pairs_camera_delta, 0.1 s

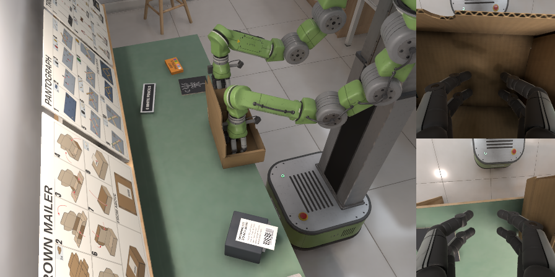R 54 -191 1566, 3 73 69, 22 66 -72, 42, tips 18 -29 147, 18 29 147, -18 29 147, -18 -29 147. L 100 29 1428, 0 65 76, 22 74 -64, 51, tips 18 33 146, 18 -33 146, -18 -32 146, -18 33 146. Base. Camera 1919, -1 -65 -76

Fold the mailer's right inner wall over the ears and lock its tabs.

R: position x=+7 y=+13 z=-37 rotation rx=-5.8 ry=+1.3 rz=-1.0 grip=+1 thumb thumb_x=+0 thumb_y=+0 thumb_z=+0 index index_x=+0 index_y=+1 index_z=+0 middle middle_x=+0 middle_y=+0 middle_z=+1 ring ring_x=+0 ring_y=+0 ring_z=+0 | L: position x=+2 y=+7 z=+8 rotation rx=+0.0 ry=+0.3 rz=-0.2 grip=+9 thumb thumb_x=+0 thumb_y=+0 thumb_z=+0 index index_x=+0 index_y=-9 index_z=+3 middle middle_x=+0 middle_y=+0 middle_z=+0 ring ring_x=+0 ring_y=+3 ring_z=+1 | base forward=+0 left=+0 turn_left=+0.0
